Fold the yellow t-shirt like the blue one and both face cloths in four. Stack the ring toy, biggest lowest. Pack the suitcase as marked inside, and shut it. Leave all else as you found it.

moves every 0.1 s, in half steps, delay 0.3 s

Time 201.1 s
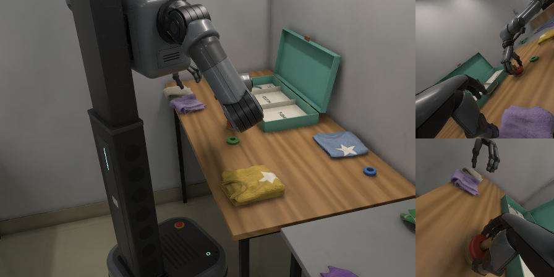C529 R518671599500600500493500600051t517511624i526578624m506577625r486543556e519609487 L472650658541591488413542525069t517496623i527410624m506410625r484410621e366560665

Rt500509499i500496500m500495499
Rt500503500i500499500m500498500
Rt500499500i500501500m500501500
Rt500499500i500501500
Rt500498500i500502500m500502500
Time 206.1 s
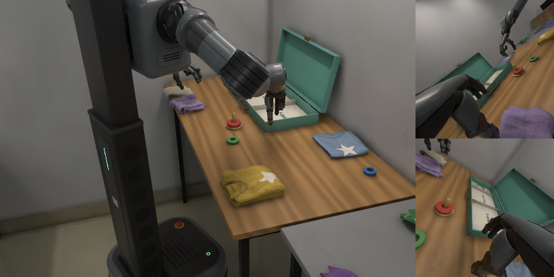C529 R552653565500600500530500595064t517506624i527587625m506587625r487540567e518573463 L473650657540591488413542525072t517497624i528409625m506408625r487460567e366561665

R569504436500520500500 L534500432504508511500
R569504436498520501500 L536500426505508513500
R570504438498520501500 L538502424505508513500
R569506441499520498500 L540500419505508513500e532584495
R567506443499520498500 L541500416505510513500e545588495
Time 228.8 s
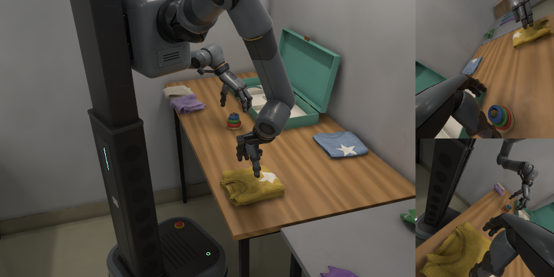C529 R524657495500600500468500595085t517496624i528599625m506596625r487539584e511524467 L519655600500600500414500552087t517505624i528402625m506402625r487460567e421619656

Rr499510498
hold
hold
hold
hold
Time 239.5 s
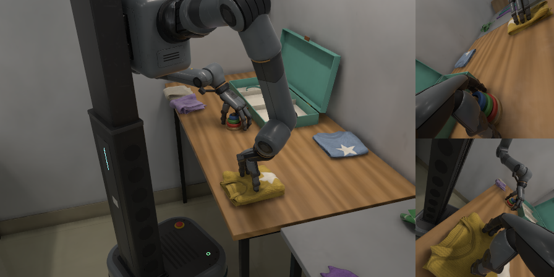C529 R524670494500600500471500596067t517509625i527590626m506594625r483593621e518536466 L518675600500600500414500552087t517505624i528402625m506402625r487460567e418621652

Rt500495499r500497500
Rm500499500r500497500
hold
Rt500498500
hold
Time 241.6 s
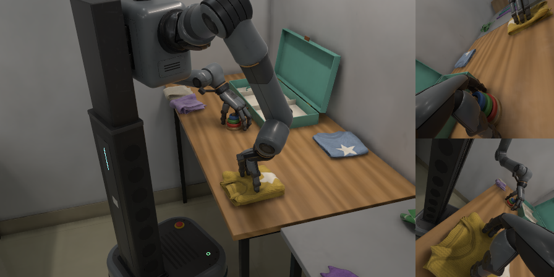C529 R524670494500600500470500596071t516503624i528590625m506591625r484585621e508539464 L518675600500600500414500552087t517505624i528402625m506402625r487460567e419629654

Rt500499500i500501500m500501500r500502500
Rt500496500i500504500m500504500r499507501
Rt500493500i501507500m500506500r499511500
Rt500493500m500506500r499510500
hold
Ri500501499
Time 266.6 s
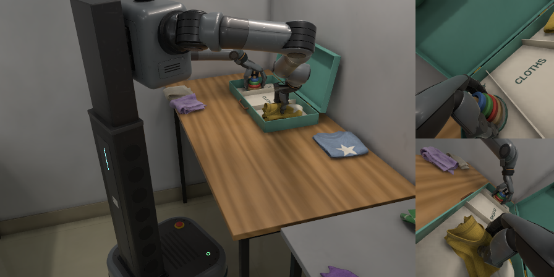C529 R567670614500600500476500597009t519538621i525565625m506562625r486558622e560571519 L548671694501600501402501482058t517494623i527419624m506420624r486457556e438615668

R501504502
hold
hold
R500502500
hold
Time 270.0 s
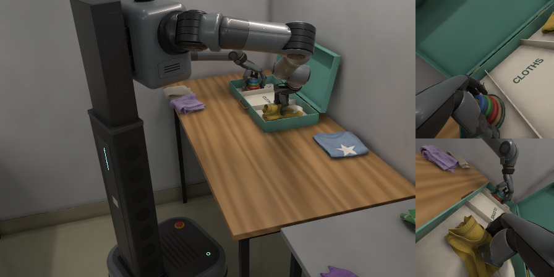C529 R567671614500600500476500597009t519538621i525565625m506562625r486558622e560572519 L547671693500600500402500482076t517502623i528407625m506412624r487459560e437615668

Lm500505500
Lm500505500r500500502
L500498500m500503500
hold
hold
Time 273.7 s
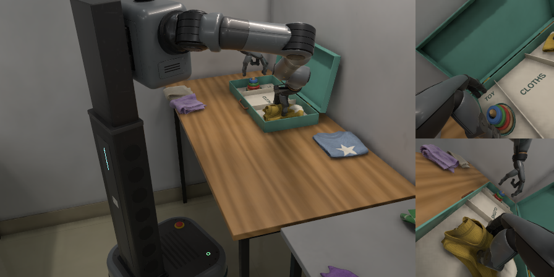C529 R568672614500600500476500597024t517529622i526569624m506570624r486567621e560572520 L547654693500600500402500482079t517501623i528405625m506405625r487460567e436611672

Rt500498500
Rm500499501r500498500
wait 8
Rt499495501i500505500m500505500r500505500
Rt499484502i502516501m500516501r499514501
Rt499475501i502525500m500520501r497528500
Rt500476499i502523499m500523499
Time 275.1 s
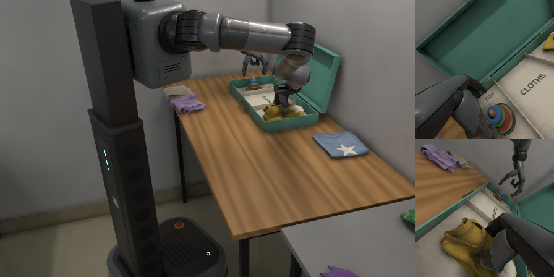C529 R568672614500600500476500597028t517525623i526569625m506569625r486564622e560572520 L547654693500600500402500482079t517501623i528405625m506405625r487460567e436611672

Rt500481498i502517498m500520498r498519498
Rt501487498i501510498m500516498
Ri501506499m500510499r500504499
Ri500500501m500504500
Rt500509502i499492502m500495501r500495500
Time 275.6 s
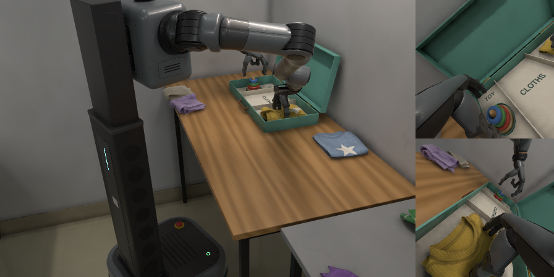C529 R568672614500600500476500597086t516496623i528598624m506597624r483595621e560572519 L547654693500600500402500482079t517501623i528405625m506405625r487460567e436611672

Rt500522503i499485502m500489501
Rt501535501i499480501m500486501
Rt501536498i499481500m500488500
Rt501521497i499489499m500492500r500496500
Rt501515495i499484497m500482499r501491500
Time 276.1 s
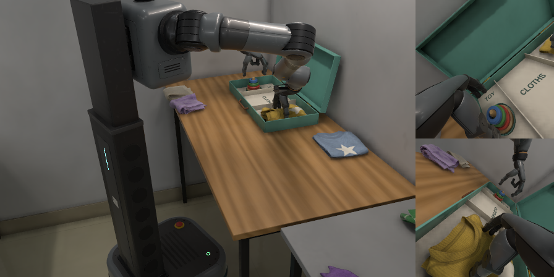C529 R568672614500600500476500597073t517504625i528591626m506596624r483593621e560572520 L547654693500600500402500482079t517501623i528405625m506405625r487460567e436611672

Rt500504498i499488498m500484499r501487500
Rt500498499i499494499r501484500
Rt500495501i500498500m500495500r502483500
Rt500495501
Rt500496501i500500501r501493500
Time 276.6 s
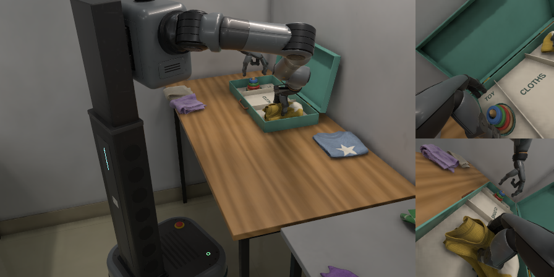C529 R568672614500600500476500597022t518532622i526569624m506574624r484581621e560572520 L547654693500600500402500482079t517501623i528405625m506405625r487460567e436611672

Rr500496500
hold
Rt499498501
Rm500499501r500498500
hold
Ri500499500m500498500r500498500
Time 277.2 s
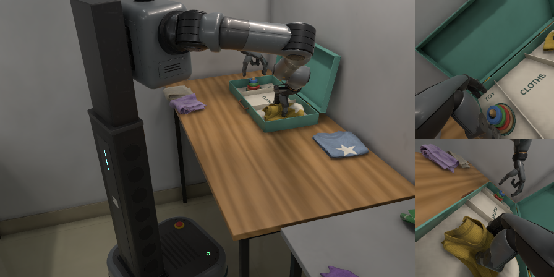C529 R568672614500600500476500597028t517525623i526569625m506570625r486565621e560572520 L547654693500600500402500482079t517501623i528405625m506405625r487460567e436611672

Rt500501500r500498500
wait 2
Ri500499500r500498500
hold
Rm500499500
Rt497486500i501511500m500511500r499509499
Rt495474500i501516501m500513502r499513502
Rt496476500i501516501m500514502r499514502
Rt497484499i502516499m500513500r499515501
Ri501513499m500512499r499512499
Rm500510498r499512499
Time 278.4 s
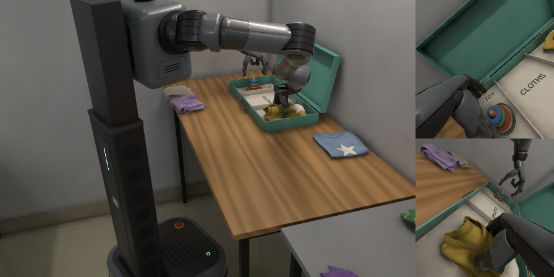C529 R568672614500600500476500597047t515514624i526577625m506577625r485571622e560572520 L547654693500600500402500482079t517501623i528405625m506405625r487460567e436611672

Rt500498500m500506499r499512498
hold
hold
hold
hold
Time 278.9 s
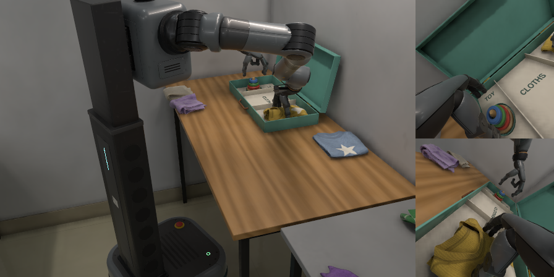C529 R568672614500600500476500597080t512498623i528595625m506594624r484591622e560572520 L547654693500600500402500482079t517501623i528405625m506405625r487460567e436611672

hold
R500486500
R500472500
R500460500
R500456500
R500458500
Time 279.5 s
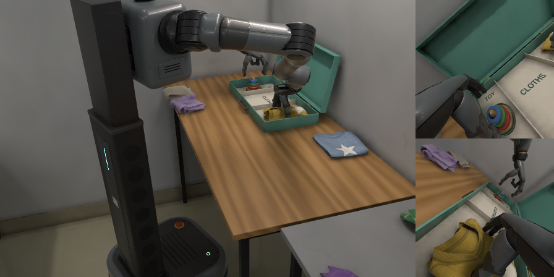C529 R568671614500600500476500597081t512498623i528595625m506595624r483596621e560572519 L547654693500600500402500482079t517501623i528405625m506405625r487460567e436611672

R500468500e501476496
R500482500e501484496
Re499496498 Le499498503
hold
R500498500
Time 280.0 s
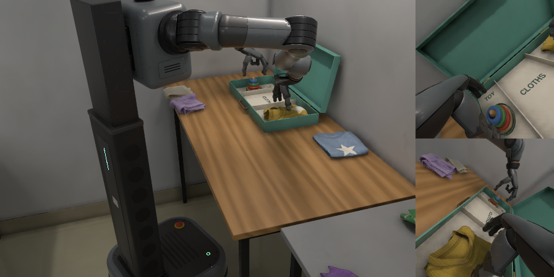C529 R568661614500600500476500597081t512498623i528595625m506595624r483596621e560566516 L547654693500600500402500482079t517501623i528405625m506405625r487460567e436611672

hold
hold
hold
hold
R500498500
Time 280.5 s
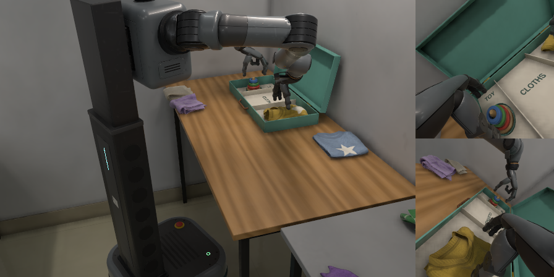C529 R568660614500600500476500597081t512498623i528595625m506595624r483596621e560565516 L547654693500600500402500482079t517501623i528405625m506405625r487460567e436611672

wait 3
Rt502511500i499491500m500488500r501491500
hold
Ri499492500m500491500
Ri500495500
Rr500499500
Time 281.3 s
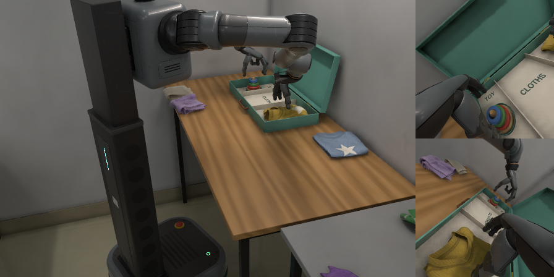C529 R568660614500600500476500597076t513500624i528593625m506593625r483594621e560565516 L547654693500600500402500482079t517501623i528405625m506405625r487460567e436611672

hold
hold
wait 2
R499508492
R499516484
R500522481
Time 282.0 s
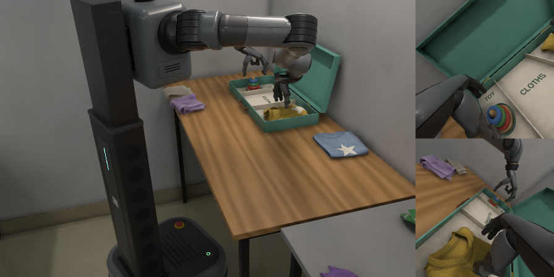C529 R568660614500600500476500597058t514509623i527584625m506584625r484587621e560565516 L547654693500600500402500482079t517501623i528405625m506405625r487460567e436611672

R499526485
R499532492
R499534498
R500532500
R500526500
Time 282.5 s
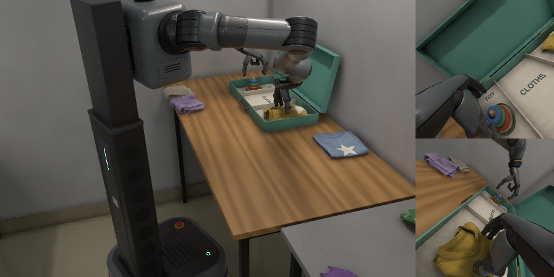C529 R567665610500600500476500597058t514509623i527583625m506584625r484587621e559567515 L547654693500600500402500482079t517501623i528405625m506405625r487460567e436611672

R498516501
hold
hold
hold
hold
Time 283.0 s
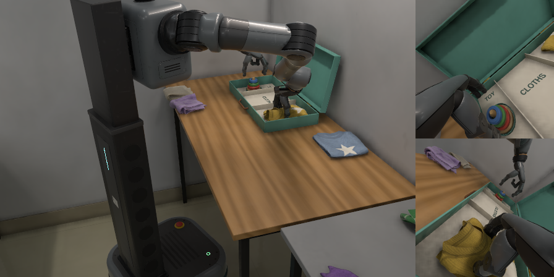C529 R567671610500600500476500597058t514509623i527583625m506583624r484586621e559571517 L547654693500600500402500482079t517501623i528405625m506405625r487460567e436611672

R502502499
R502504499
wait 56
R500504500
hold
hold
hold
hold
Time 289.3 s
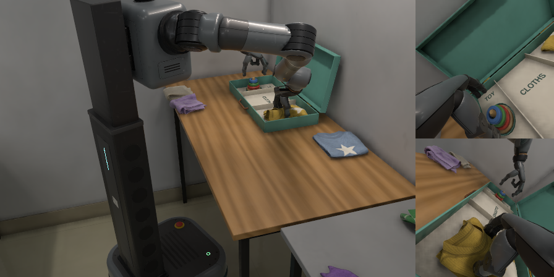C529 R567672610500600500476500597058t514509623i527583625m506583624r484586621e559572517 L547654693500600500402500482079t517501623i528405625m506405625r487460567e436611672

Rt500499500i500503500m500502500r500502500
Ri501506500m500516500r499511500
Rr499511500
Ri500505501m500515500r499510500
Ri500504501r499507500
Ri500504500
Ri501506500r500502500
hold
Ri500505500
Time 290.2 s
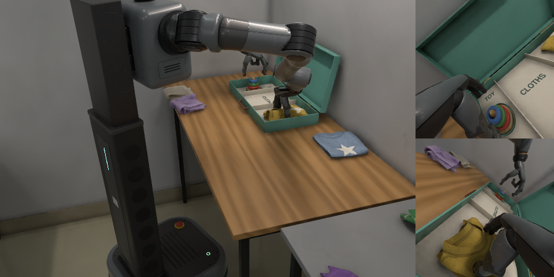C529 R568672610500600500476500597071t514508623i528591626m506601625r483600621e559572517 L547654693500600500402500482079t517501623i528405625m506405625r487460567e436611672

Ri500505499
hold
hold
hold
hold
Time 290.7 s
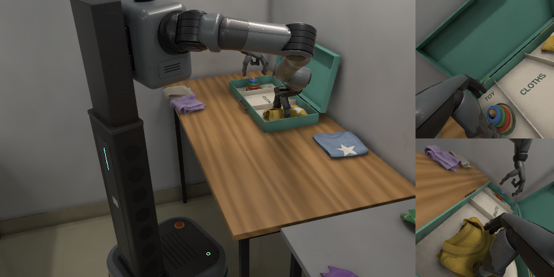C529 R568672610500600500476500597076t514508623i528600625m506601624r482602621e559572517 L547654693500600500402500482079t517501623i528405625m506405625r487460567e436611672

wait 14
R499484498
R499464498e501476489
R500448500e501468489
R498444501e499466484
R500448500e499470485
R500456500
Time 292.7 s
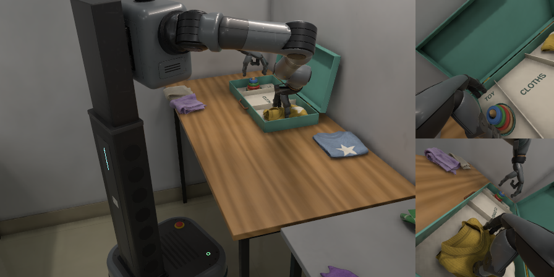C529 R568668610500600500476500597077t514508623i529601625m506602624r482602621e559569515 L547654693500600500402500482079t517501623i528405625m506405625r487460567e436611672

R498474501
hold
hold
hold
hold
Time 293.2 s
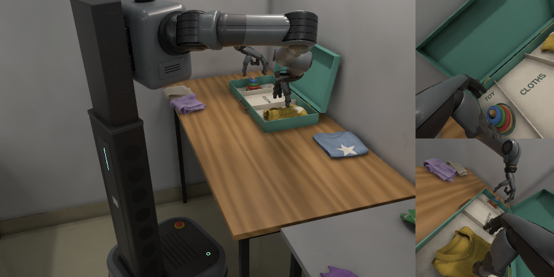C529 R567656610500600500476500597077t514508623i529601625m506602624r482602621e559563512 L547654693500600500402500482079t517501623i528405625m506405625r487460567e436611673

hold
R500502500
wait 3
Rt502515500i500498500m500485500r501488501
Rt503520500i498484503m500484500r502484502
Ri498484503m500487501r501484501
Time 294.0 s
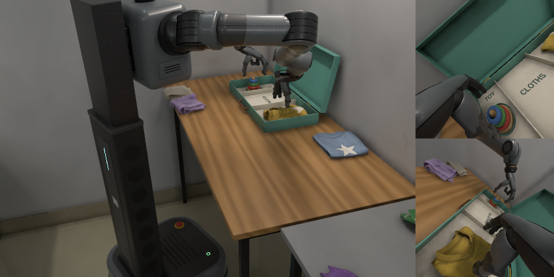C529 R567657610500600500476500597077t514508623i529601625m506602624r482602621e559563512 L547654693500600500402500482079t517501623i528405625m506405625r487460567e436611673

Ri498484502m500489501r501484499
Ri499485500m500489501r501484498
Ri499488500m500489500r501486499
Ri499491499m500488499
Ri499494499m500489499
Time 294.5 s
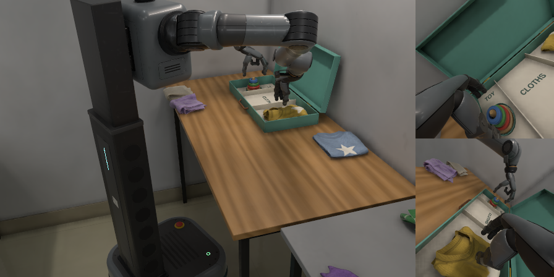C529 R567657610500600500476500597039t517527623i527583628m506582626r485579622e559563512 L547654693500600500402500482079t517501623i528405625m506405625r487460567e436611673

hold
Ri500496498
Ri500496498
Ri500497498
R500500500
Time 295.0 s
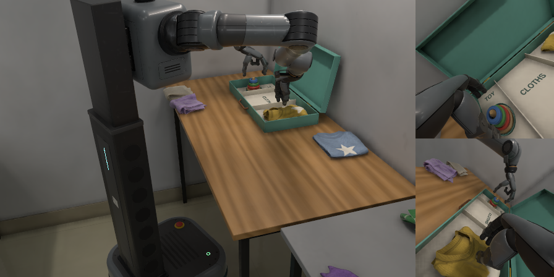C529 R567657610500600500476500597023t517528623i525569626m506566625r486568621e559563512 L547654693500600500402500482079t517501623i528405625m506405625r487460567e436611673

R500506500
R500514500
R500520500
R501522502
R499524503
R498526501
R498528501
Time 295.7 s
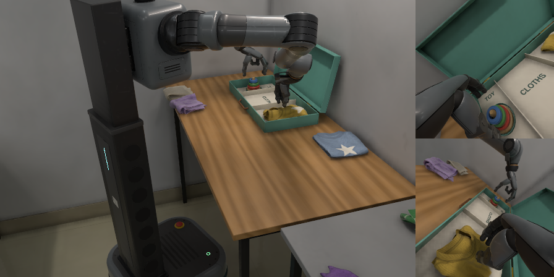C529 R567659610500600500476500597021t517528623i525566624m506566625r486568621e559564513 L547654693500600500402500482079t517501623i528405625m506405625r487460567e436611673

R501528502
R501524502
R500522500
R500520500
R498518501
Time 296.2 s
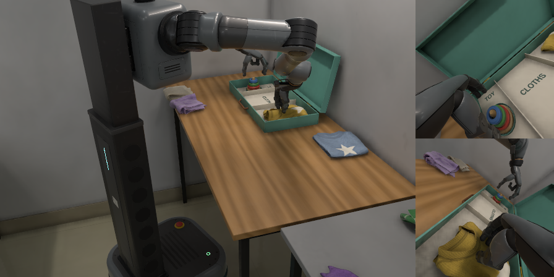C529 R567666611500600500476500597021t517528623i525566624m506566625r486568621e559569516 L547654693500600500402500482079t517501623i528405625m506405625r487460567e436611673

hold
hold
hold
hold
hold
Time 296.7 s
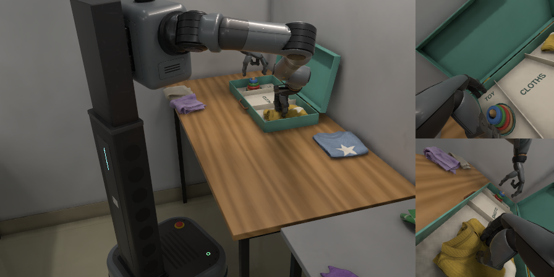C529 R567671611500600500476500597021t517528623i525565624m506565624r486568621e559571517 L547654693500600500402500482079t517501623i528405625m506405625r487460567e436611673

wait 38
Re501496504 L500498500e500496500
R499494498e501488504 L500490500e500486500
R500478500e501474502 L500474500e502472499
R500462500e500462500 L500460500e502462499
R500448500e499454498 L500448500e501456502
R500448500e501454496 L500448500e501456502
R500456500e500458500 L500456500e500458500
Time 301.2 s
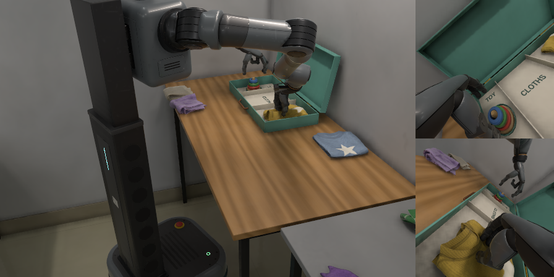C529 R567668611500600500476500597021t517528623i525566624m506565625r486568621e560568517 L547651693500600500402500482079t517501623i528405625m506405625r487460567e436608673

R500460500e500458500 L500460500e500458500
R500458500e500458500 L500460500e500458500
R500458500e500458500 L500460500e500460500
R500460500e500460500 L499460498e500460500
R500464500e501462502 L500464500e499460498
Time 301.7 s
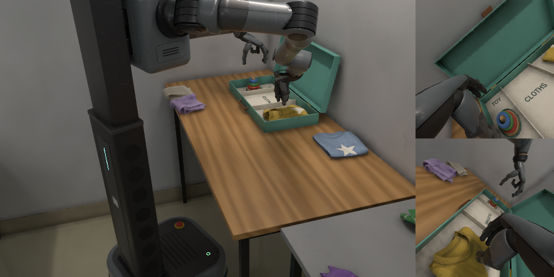C529 R567656611500600500476500597021t517528623i525566624m506565625r486568621e560556517 L547638693500600500402500482079t517501623i528405625m506405625r487460567e436597673

R500478500e499472504 L500478500e501468496
Re499488504
L500500500
R500500500
hold
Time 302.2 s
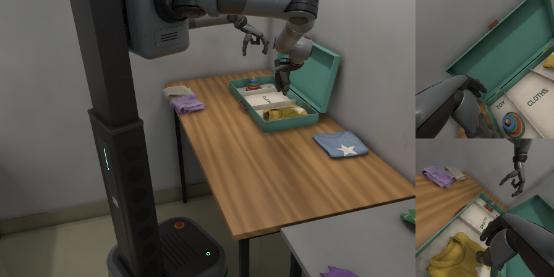C529 R567646611500600500476500597021t517528623i525566624m506565625r486568621e560546517 L547629693500600500402500482079t517501623i528405625m506405625r487460567e436586672

hold
hold
Lt500502500i500498500m500498500r500501503
Lt500506500i501493500m500495500r501503518
Lt500509499i501491499m500491500r499481545
Lt500509499i501494500m500490500r496449551
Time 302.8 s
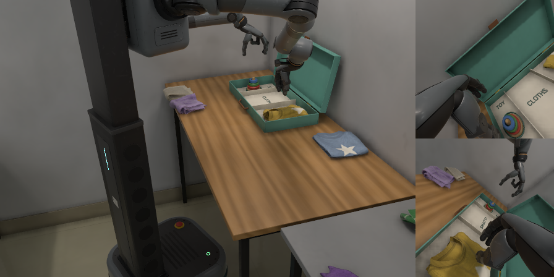C529 R567646611500600500476500597021t517528623i525566624m506565625r486568621e559546517 L547629693500600500402500482080t517501623i528405625m506405625r487460567e436586672

Li500496499r495438533
Lm500496500r496456509
Lr498480498
Li500499500r499489498
hold
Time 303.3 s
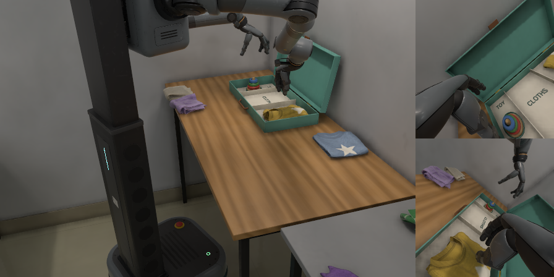C529 R567646611500600500476500597021t517528623i525566624m506565625r486568621e559546517 L547629693500600500402500482096t517513622i529395624m506394625r483409624e436586672

hold
hold
hold
R496500476507504502500 L478500497501500496500t500489502i500503501m500504500r500504500
R492500450511508502500 L454502496501500491500t500488502i499509501m500510500r501509500
R486498433516510503500 L440504497501498491500i499511501m500512500r501511500
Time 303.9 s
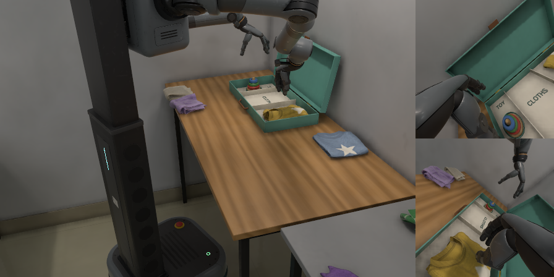C529 R567646611500600500476500597021t517528623i525566624m506565625r486568621e559546517 L547629693500600500402500482096t517512622i529394623m506393625r482393621e436586672

R482498428518512502500 L437502496502498489500t500494500i499511500m500511500r501511500
R481502424520514502500 L434506497502498489500t500496500i500505500m500505500r500504500
R478504423520514504500 L432510498502500489500t500496500m500501500r500504500
R479504433518514504500 L439510500501500489500t500499500i500501500m500501500r500502500
R481504445516512503500e452530426 L446508497501498491500
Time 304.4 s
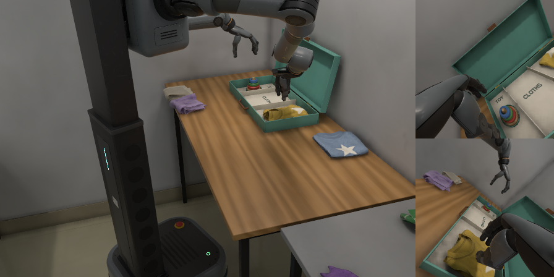C529 R564646597499599513485487598021t517528623i525566624m506565625r486568621e556544503 L534630693508600502402509482076t517499624i528407625m506407625r483406621e421589671

R483506451513510502500e450532434 L451506498501498491500
R481506451513508500500e444532435 L449508500501500491500m500501500
R479508452515508499500e436540437 L448510501501500491500
R478510453515510499500e428542438 L445512500502498489500
R478510453515512501500e421544442 L441510499502498487500
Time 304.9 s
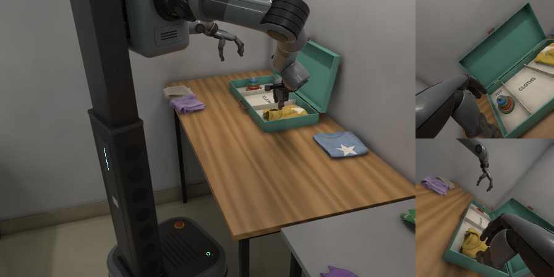C529 R559647581499596528496472596021t517528623i525566624m506565625r486568621e544548483 L519632692518598504404519481073t517498624i528409625m506408625r483409621e402590667

R474514448517512501500 L425516502503498484500
R472516442519514500500 L410520503504496482500
R471516445516514499500e380558456 L402524504506496479500
R475516451515512499500e393548471 L398528505505496477500
R487510473508506499500e441528488 L402530504506496479500
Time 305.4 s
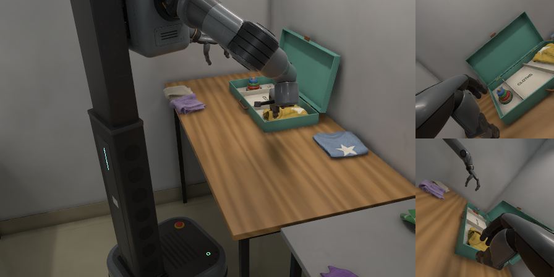C529 R552650569503591542506458590021t517528623i525566624m506565625r486568621e523559467 L502635693530595506407531481073t517498624i528409625m506408625r483409621e383587660

L404534503504496480500
L410534501504498480500
R501502502 L413534498504498482500
L415534493504498482500
L417532492505498484500
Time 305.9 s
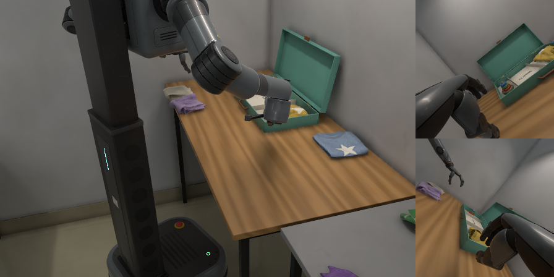C529 R548652561507586550511450586021t517528623i525566624m506565625r486568621e502569460 L477642693549586512416550480073t517498624i528409625m506408625r483409621e363575649

L423532492504500486500
L432532492502500487500
L438530491502500489500
L442530490502500489500
L448528490503500490500
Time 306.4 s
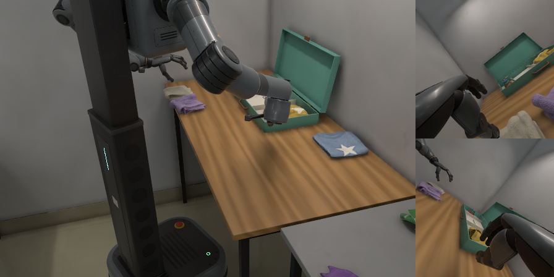C529 R548652561507587550511450586021t517528623i525566624m506565625r486568621e503569460 L455650692561577515425563481073t517498624i528409625m506408625r483409621e358566647

L457522491503500490500
L475514496
hold
hold
hold
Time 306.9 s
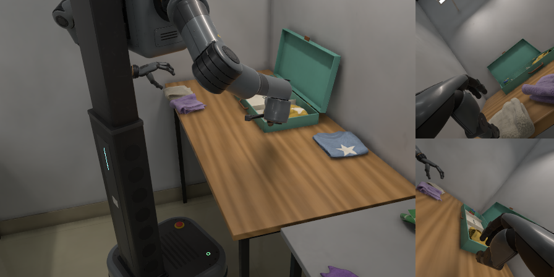C529 R548652561507587550511450586021t517528623i525566624m506565625r486568621e503569460 L441657690569571517432571483073t517498624i528409625m506408625r483409621e357568645

hold
hold
L497506499501500496500t500495500i500505500m500505500r500504500
L495512497502500493500
L493518498503500490500t500495500i500505500m500505500r500504500
L492522496502500489500t500495500i500505500m500505500r500504500
